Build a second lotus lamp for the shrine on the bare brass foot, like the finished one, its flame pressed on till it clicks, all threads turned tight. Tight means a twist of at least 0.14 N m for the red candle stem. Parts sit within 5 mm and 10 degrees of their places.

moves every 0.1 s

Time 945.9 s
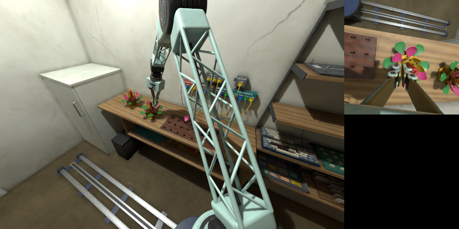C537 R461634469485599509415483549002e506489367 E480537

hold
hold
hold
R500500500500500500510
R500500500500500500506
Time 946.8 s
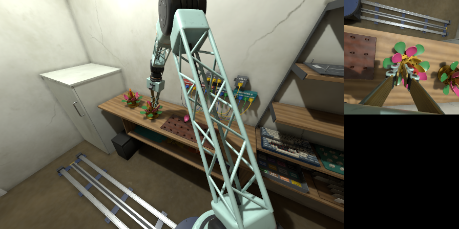C537 R461635469486599509415483549012e506489367 E480537

hold
hold
R501493499
R502486499
R504479498
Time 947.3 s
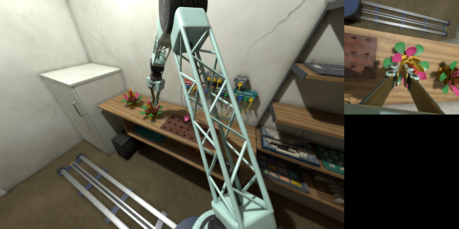C537 R462632469485599509415483549012e507488366 E480537

R506478497499501500500
R512480495498505500500
R519483495498510500500
R526491493497517501500
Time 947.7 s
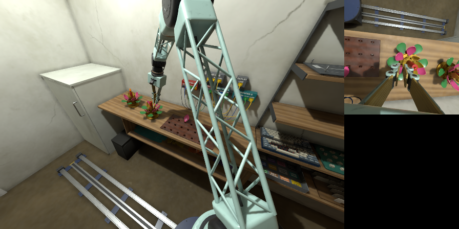C537 R466624467486599508418484555012e510483362 E480537

R529497492496523501500
R529502492494530501500
R527503493494534500540
R526505494493535500500
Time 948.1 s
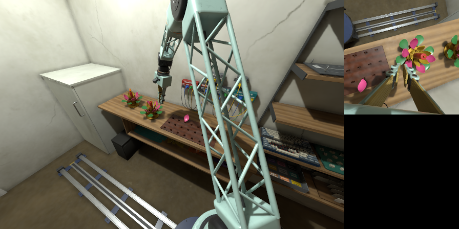C537 R478624464487599508447487584012e516480360 E480537

R524505494494535499500
R524506494494536499500
R524507494494536499500
R524507494495536500500
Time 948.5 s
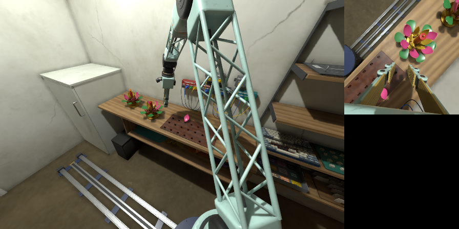C537 R488626462490599505496494600052e520479360 E480537

R523507494495536499500
R524506494495536499500
R524506495495535499500
R524506494496535499500
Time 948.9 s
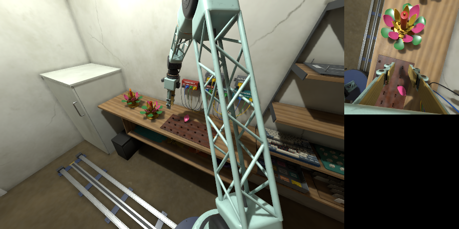C537 R498629459492600503546501589052e524479360 E480537

R524506494496536498500
R525507494496536498500
R524507494496536498500
R523506494496536498500
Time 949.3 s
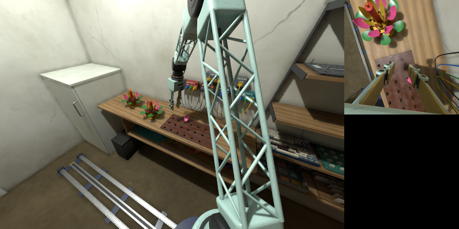C537 R507632457494600501584504555052e528478361 E480537

R524506495496536498500
R524507494496536498500
R524508494497536498500
R524509494497536497500
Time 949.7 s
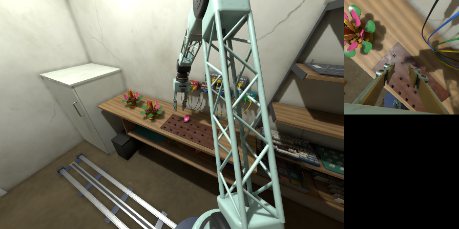C537 R517635454496600499600504505052e532479362 E480537

R525510494497535497500
R525514494497532497500
R526517494498528498500
R522522495499520498500
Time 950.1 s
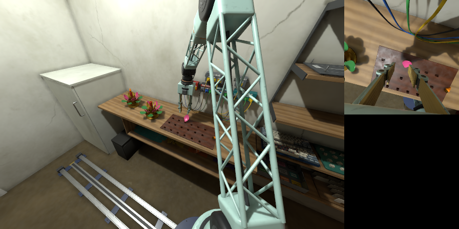C537 R527639452498600496593501464052e536480364 E480537

R516523495499512498500
R509521497499506498500
R504514499500502499500
R500507500
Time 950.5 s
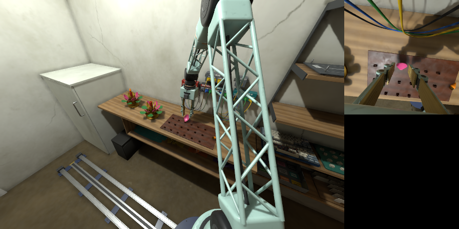C537 R532648450499600495586499449052e538484368 E480537

R500504500
hold
hold
R500500500
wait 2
R500502500
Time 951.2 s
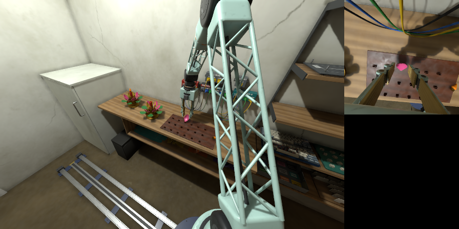C537 R532649450499600496586499449052e538484368 E480537

R501505501499501500500
R501510501
R501513500
R500512499
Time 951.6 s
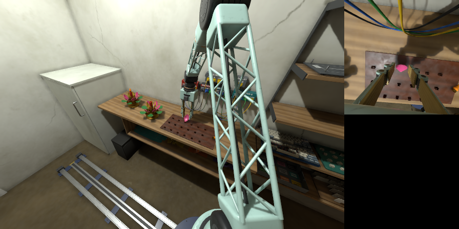C537 R533653451499600494586498449052e538486370 E480537

R500509500
R500506500
R500504500
hold
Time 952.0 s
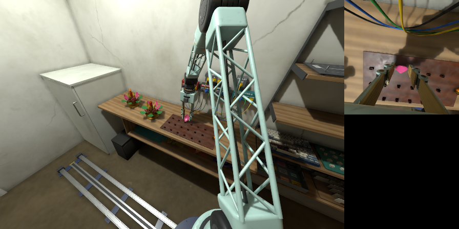C537 R533656450499600495586498449052e538487372 E480537

hold
R500500500500500500482
hold
hold
hold
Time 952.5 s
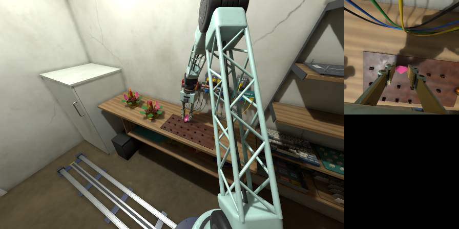C537 R533656451499600495586498449043e538488372 E480537

hold
hold
hold
hold
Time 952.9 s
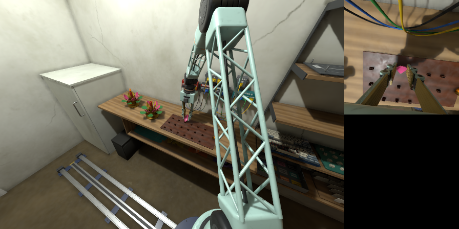C537 R533656451499600495586498449036e538488372 E480537

R500493500500500500496
R500486500
R499480500
R498478500
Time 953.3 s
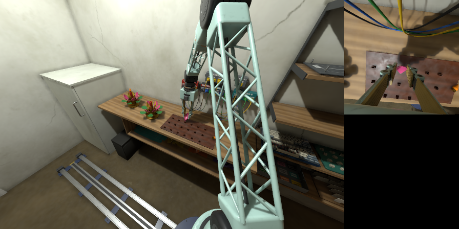C537 R532650451499600495586498449036e538485369 E480537

R491474502500498500500
R482471503500495500500
R469473506500491500500
R459474509500485501500
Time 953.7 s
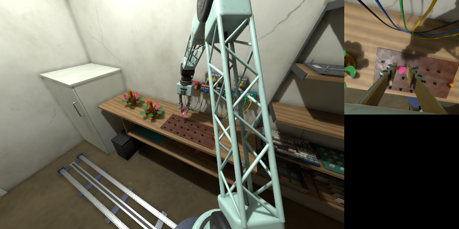C537 R523638452499600496590499457036e534481364 E480537

R450478511500477501500
R444481512501470502500
R441483512501465502500
R441483512501463502500
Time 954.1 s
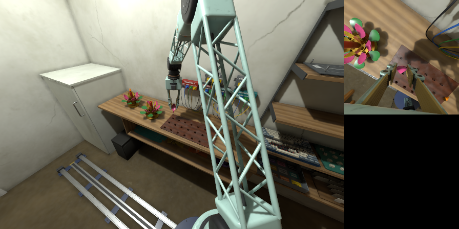C537 R501630457501600496600499500036e523482363 E480537

R441483512501462503500
R441483513501463503500
R441483513501463503500
R441484512501463503500
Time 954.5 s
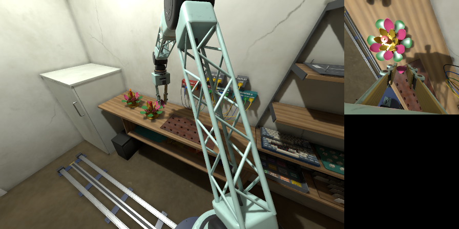C537 R477623462501600497586501551036e511485364 E480537

R441484512502462503500
R441486512502463502500
R444490513502465502500
R446493513501467502500
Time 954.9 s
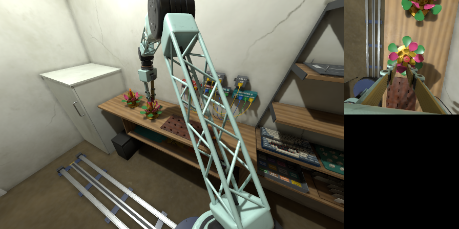C537 R453617468501600498549501587036e498492367 E480537

R450497512501470502500
R454502511501472502500
R460509510502478502500
R467514510502483502500
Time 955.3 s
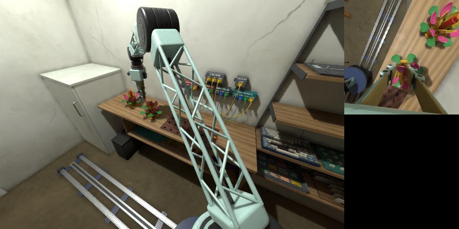C537 R435618472500600499515501599036e487501371 E480537

R477520508501488502500
R486525506501491502500
R496529505501493502500
R502531503501495501500
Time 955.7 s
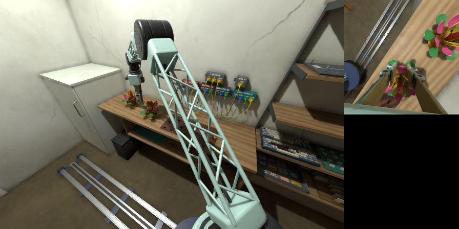C537 R430629474500600500502500600036e483508375 E480537

R509529502
R511522500500499501500
R512514500
R510509500
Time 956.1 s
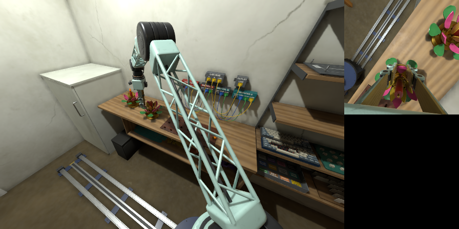C537 R434637474498600500500500600036e485509376 E480537

R506505500
R503503500
hold
R501500500
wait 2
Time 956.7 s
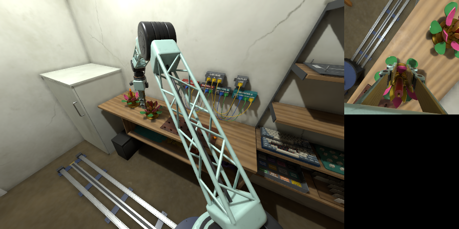C537 R436638474499600500500500600036e485509377 E480537

hold
R500500500501501499500
R500500501503503497500
R499501501504503497500
R499502500
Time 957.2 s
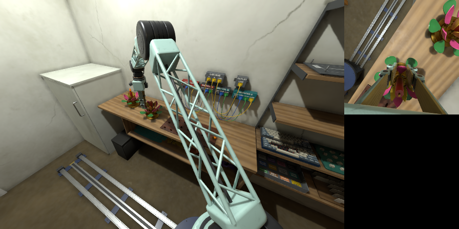C537 R436638475501600503503497600036e484508375 E480537

R500504500
R501504500
R501505500
R500504500
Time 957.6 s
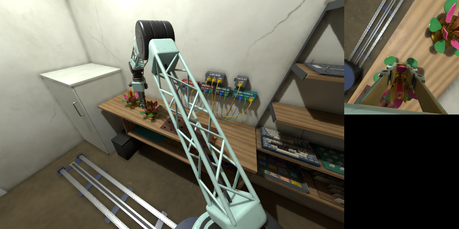C537 R436640475502600503503497600036e484509375 E480537

R500505500
R500505500
R500505500
R500504500
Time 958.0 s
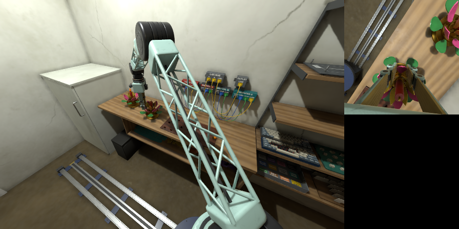C537 R436642475502600503503497600036e484509376 E480537

R500503500
hold
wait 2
R500500500500500500515
hold
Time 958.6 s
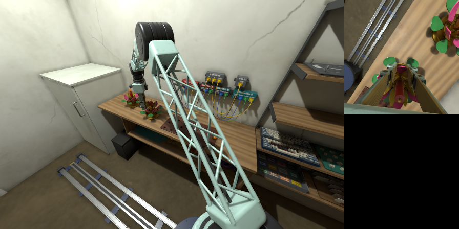C537 R436643475502600503503497600036e484510376 E480537

hold
hold
hold
hold
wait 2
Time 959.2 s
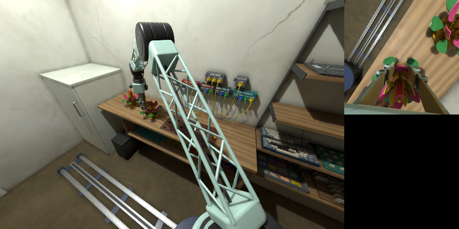C537 R436643475502600503503497600051e484510376 E480537

R500493500
R500485499
R500475499
R500471499
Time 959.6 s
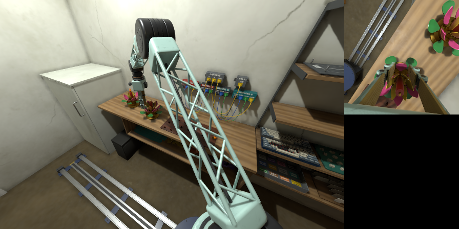C537 R436636474501600504503496600051e484507374 E480537

R501471499
R502474498
R507477496
R513478492
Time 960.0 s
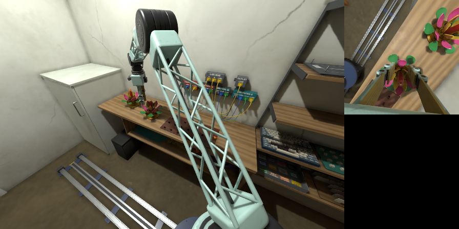C537 R438625473501600504503496600051e486502371 E480537

R521481489
R527483486499499501500
R533489482499498501500
R539492479499497501500
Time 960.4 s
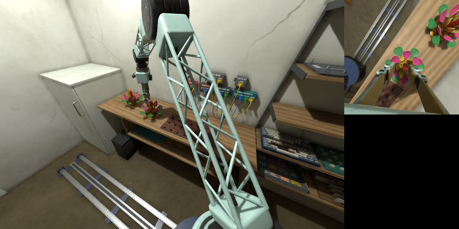C537 R449619467500600504501496600051e494492365 E480537

R546497477498497501500
R552500474498496502500
R555505472497495503500
R557507471497495503478
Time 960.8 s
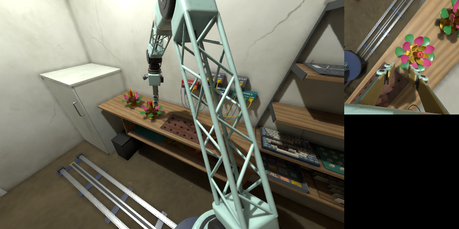C536 R470620456495600503495497600051e507480357 E480537

R557510472497495503500
R557511471497495503500
R558510471498496502500
R558511472498496502500
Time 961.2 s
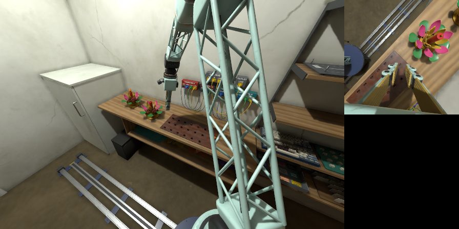C537 R494625444490599501489498599029e522472350 E480537

R557511471497496502500
R558512471497496503500
R557511471497496503500
R558511471498496502500
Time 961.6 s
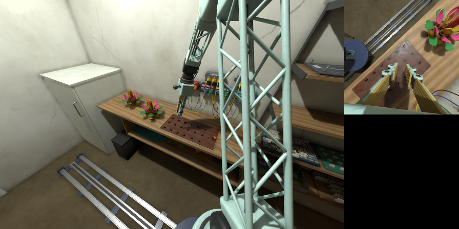C537 R518629431484599498483499599029e536467346 E480537

R557511472498496502500
R557511471498496502500
R558511472497496502500
R558512472497496502500
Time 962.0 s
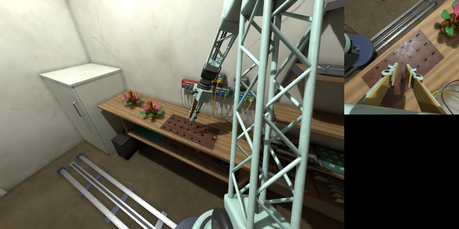C537 R541634420479598496478499597029e550465343 E480537

R558512472498497502500
R558512471498497502500
R557512472498497501500
R555514472498497501500
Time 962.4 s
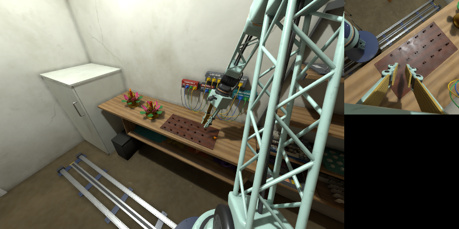C537 R564639408474596494474498597029e565465341 E480537

R550517475
R544520478498499499500
R533524484
R522525490499499498500
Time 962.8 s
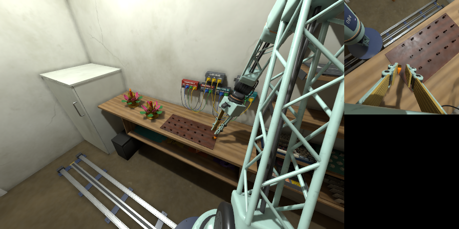C537 R581647399472596494473499596029e578468342 E480537

R511522495
R504515498
R500508500
R500505501
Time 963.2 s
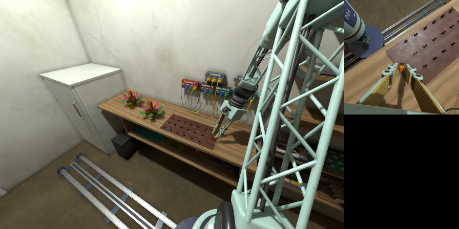C537 R582653398473596493472499596029e581471346 E480537

hold
hold
hold
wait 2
R499503500500501500500
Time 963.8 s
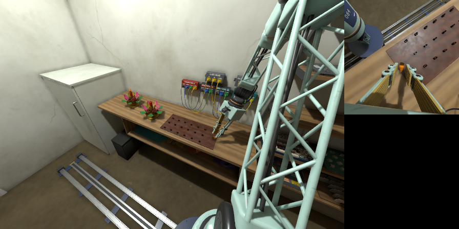C537 R583653398474596493472500596029e581472346 E480537

R498506501
R499511501499501500500
R500514500
R500516500
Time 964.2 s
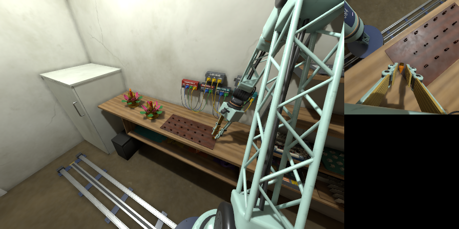C537 R582657399474596492473501596029e582474349 E480537

R500514499
R500510500
R500506500
R500504501
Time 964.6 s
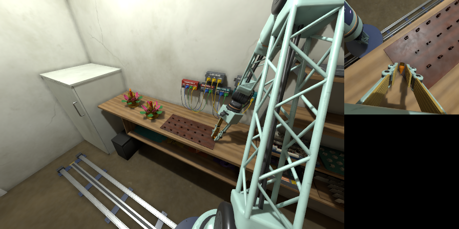C537 R582661398473596492473501596029e583477352 E480537

hold
hold
R500503500500500500482
hold
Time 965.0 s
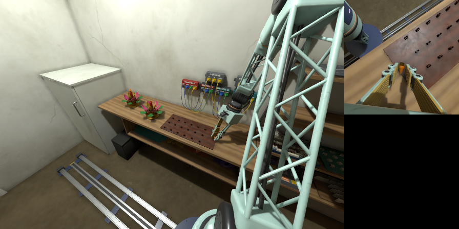C537 R582661399473596493473500596028e583477352 E480537

hold
hold
R500502499
hold
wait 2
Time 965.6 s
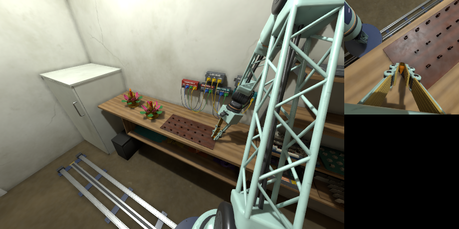C537 R582661399473596493473499596019e583477352 E480537

R500496499
R499490499
R494480503
R487474508501500499500
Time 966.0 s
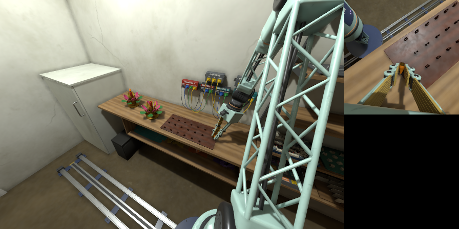C537 R581658399473596493474500596019e581474349 E480537

R477472513501499498500
R468475518502497497500
R459477523504495495500
R453479527507494493500
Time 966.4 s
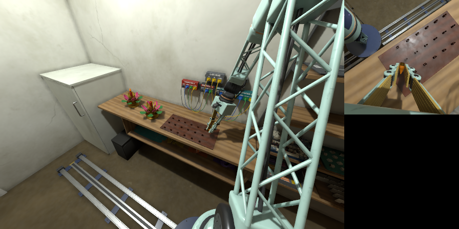C537 R569647406479598495470499595019e568468344 E480537

R451481527509492491500
R453483526510491489500
R457485522510490488500
R461487520510490487500
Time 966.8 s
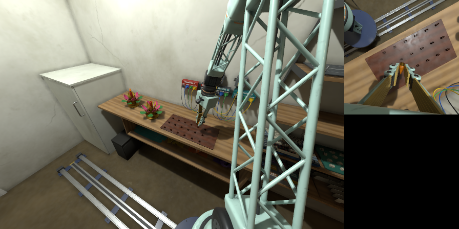C537 R550639417496600504457494590019e549463339 E480537

R464489519510490486500
R466489517509491486500
R469490516508491486500
R471491515507490485500
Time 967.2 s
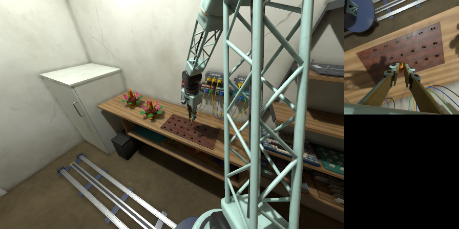C537 R536635424514598517444494583019e534461336 E480537

R472492514507490484500
R471491515507490482500
R469491516507490480500
R467491517507490478500
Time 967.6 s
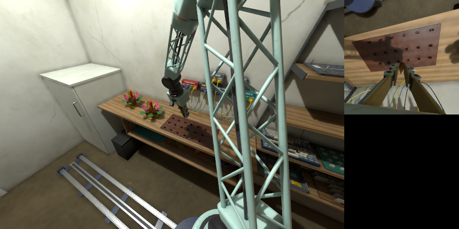C537 R524631430534590528433503574019e518463336 E480537

R466491518507491476500
R465490519507491474500
R462491521508492472500
R457489522509494471500
